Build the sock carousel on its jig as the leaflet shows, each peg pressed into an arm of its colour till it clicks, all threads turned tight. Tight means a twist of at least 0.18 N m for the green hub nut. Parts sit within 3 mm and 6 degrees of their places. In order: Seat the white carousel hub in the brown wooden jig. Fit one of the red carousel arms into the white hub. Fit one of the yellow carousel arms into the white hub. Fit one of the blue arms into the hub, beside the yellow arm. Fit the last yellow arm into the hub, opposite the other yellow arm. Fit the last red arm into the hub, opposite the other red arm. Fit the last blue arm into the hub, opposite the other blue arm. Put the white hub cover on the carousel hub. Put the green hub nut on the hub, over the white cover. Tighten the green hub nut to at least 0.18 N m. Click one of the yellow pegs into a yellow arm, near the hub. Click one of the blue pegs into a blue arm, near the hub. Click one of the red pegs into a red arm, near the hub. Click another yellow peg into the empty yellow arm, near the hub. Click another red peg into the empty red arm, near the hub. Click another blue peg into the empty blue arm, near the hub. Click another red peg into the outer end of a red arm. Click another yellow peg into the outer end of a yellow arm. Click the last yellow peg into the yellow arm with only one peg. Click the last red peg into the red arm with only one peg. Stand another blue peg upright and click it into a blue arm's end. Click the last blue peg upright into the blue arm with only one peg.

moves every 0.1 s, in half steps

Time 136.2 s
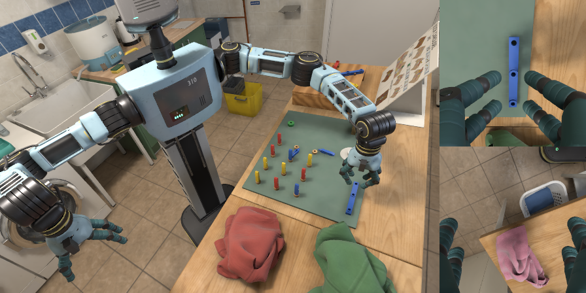C543 R399631314500600500581500559112t519434631i519566631m481566631r481434631e344600361 L581671371500600500585500448023t519520631i519480632m481480631r481520631e556607444

hold
hold
hold
hold
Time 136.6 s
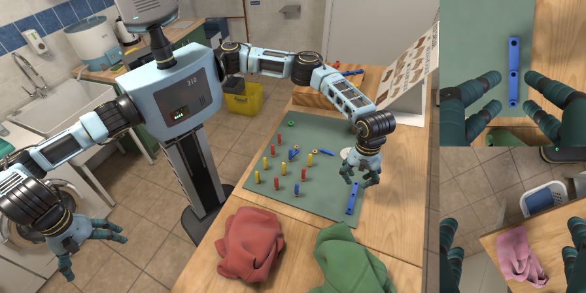C543 R400631314500600500581500559112t519434631i519566631m481566631r481434631e344600361 L581671372500600500585500448023t519520631i519480632m481480631r481520631e556607444

hold
L498502505
L498508510
L499514512
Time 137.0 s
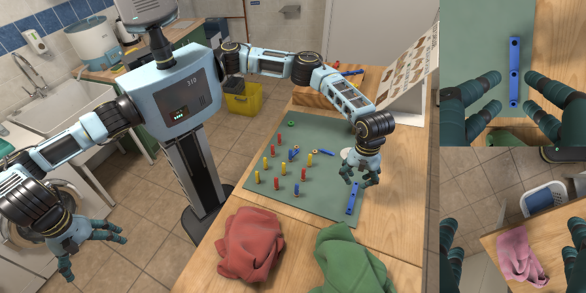C543 R400631314500600500581500559112t519434631i519566631m481566631r481434631e344600361 L581671372500600500585500448023t519520631i519480632m481480631r481520631e557607445

L500518509
hold
hold
hold
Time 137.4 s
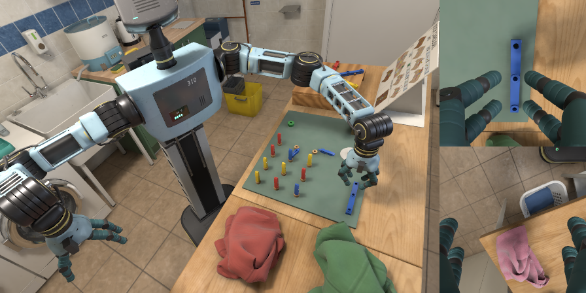C543 R400631314500600500581500559112t519434631i519566631m481566631r481434631e344600361 L581674373500600500585500448023t519520631i519480632m481480631r481520631e557608445

L499500503
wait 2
L500516500
L500536496
L500560496
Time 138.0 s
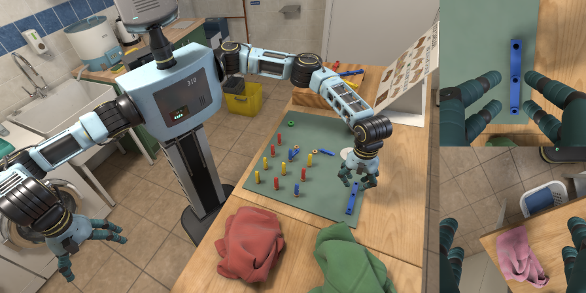C543 R400631314500600500581500559112t519434631i519566631m481566631r481434631e344600361 L581676372500600500585500448023t519520631i519480632m481480631r481520631e556609444

L502574495
L501572497
L500558500
L498534501
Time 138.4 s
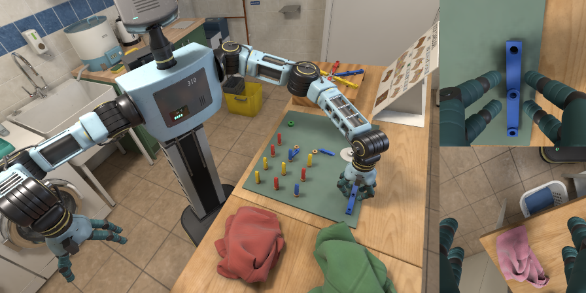C543 R400631314500600500581500559112t519434631i519566631m481566631r481434631e344600361 L581688371500600500585500448023t519520631i519480632m481480631r481520631e553614440

L499516503
hold
hold
hold
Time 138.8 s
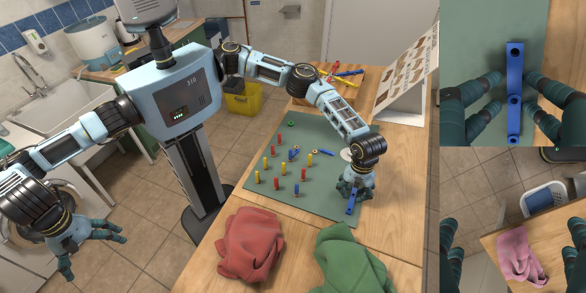C543 R399631314500600500581500559112t519434631i519566631m481566631r481434631e344599361 L581690371500600500585500448023t519520631i519481631m481480631r481520631e552615440

Lt500495500i500505500m500504500r500496500
hold
Lt500495500m500504500r500496500
Lt500495500i500506499m500504500r500496500
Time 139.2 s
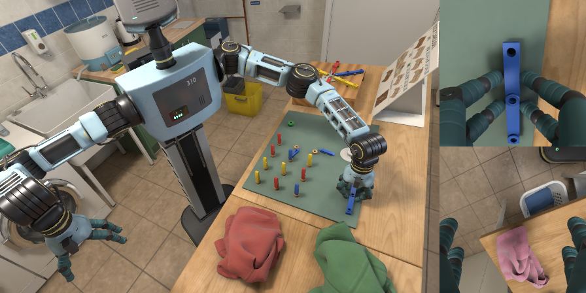C543 R399631314500600500581500559112t519434631i519566631m481566631r481434631e344599361 L581690372500600501585500448017t519514631i519482632m481484631r481516631e552615440

Li500506499m500504500r500496500
Lm500504500r500496500
Lt499500500m500499500r500501500
Li500507499
Lt500497499i500506498m500505498r500495498
Lt500490496i500516494m500516494r500485494
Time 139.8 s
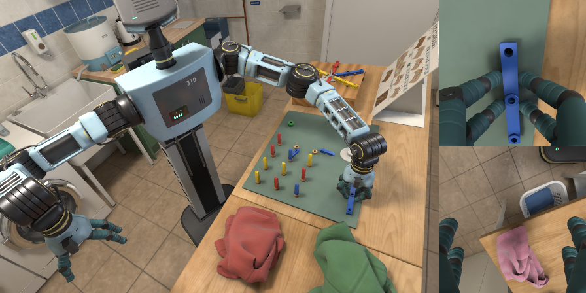C543 R399631314500600500581500559112t519434631i519566631m481566631r481434631e344599361 L581690372500600501585500448014t518512631i519482632m481484631r481515631e552615440

Lt500484493i500525489m500524489r500476489
Lt500483491i500530485m500528486r500473486
Lt500484492i500529486m500527486r500475487
Lt500486493i500527487m500526487r500476488
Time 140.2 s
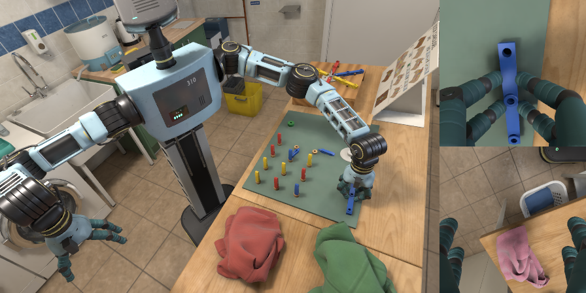C543 R399631314500600500581500559112t519434631i519566631m481566631r481434631e344599361 L581690371500600500585500448010t519509630i519483631m481486631r481512630e552615440

Lr500477488
Lm500525487
Li500526487
hold
Lm500526487
L502492504
L502472508
L504458529500506500500
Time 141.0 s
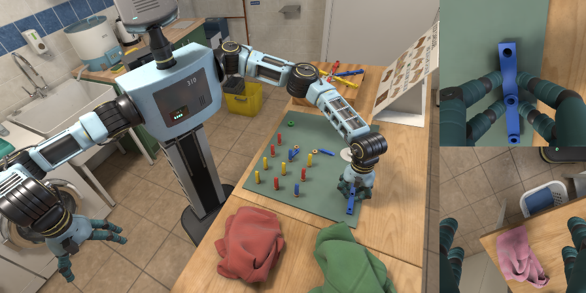C543 R400631314500600500581500559112t519434631i519566631m481566631r481434631e344599361 L581689372500600500585500448010t519510630i519483631m481486631r481512630e553615441

L504452562500512500500
L506458600500520500500
L511462634498526501500
L514466654499530503500
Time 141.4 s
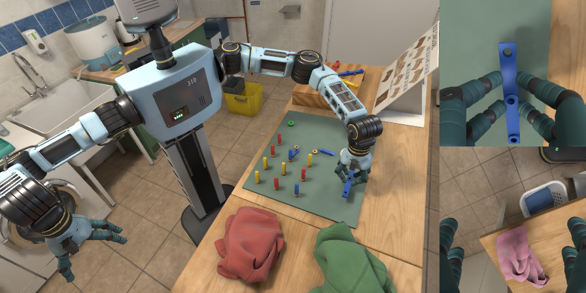C543 R400631314500600500581500559112t519434631i519566631m481566631r481434631e344600361 L582681385501600500580499440010t519510630i519483631m481486631r481512630e560611458

L514466665501532502500
L513466668501532502500
L511466669503532501500
L511466669503534503500
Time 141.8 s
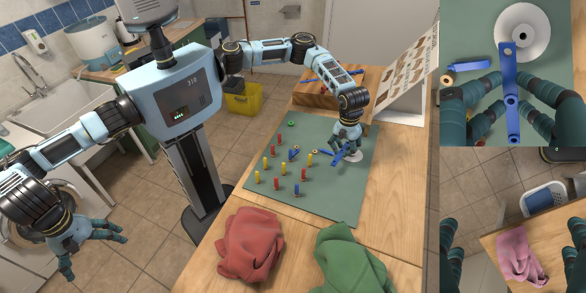C543 R400631314500600500581500559112t519434631i519566631m481566631r481434631e344599361 L585676413501600499567498426010t519510630i519483631m481486631r481512630e561605485

L511466669503534503500
L513466668502534504500
L513466668501532502500
L513466668501532502500
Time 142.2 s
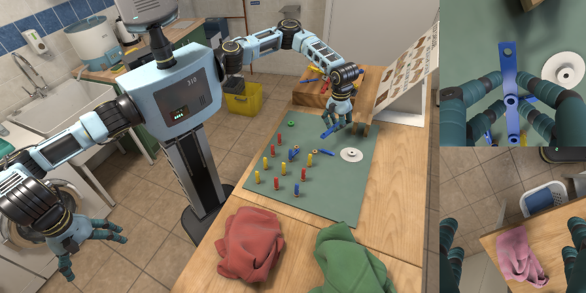C543 R400631314500600500581500559112t519434631i519566631m481566631r481434631e344599361 L587670441501600499551499414010t519510630i519483631m481486631r481512630e553598508

L513466668503532501500e421468600
L513466668503534501500i499527487m499527486r499476487
L513466668503534501500
L511468669501534502500
